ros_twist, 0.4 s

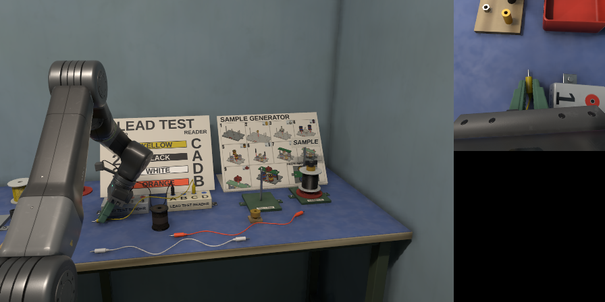R 432 435 17, -47 28 -84, 52 86 -1, 11. Base. Camera -83 -516 535, 73 62 -29, 65 -76 0

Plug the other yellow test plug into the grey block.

twist: {linear: {x: 0.011, y: 0.000, z: 0.130}, angular: {x: 0.15, y: -0.50, z: 0.37}}
gripper: {position: 0.000}
cmd_vel: {linear: {x: 0.000, y: 0.000}, angular: {z: 0.000}}
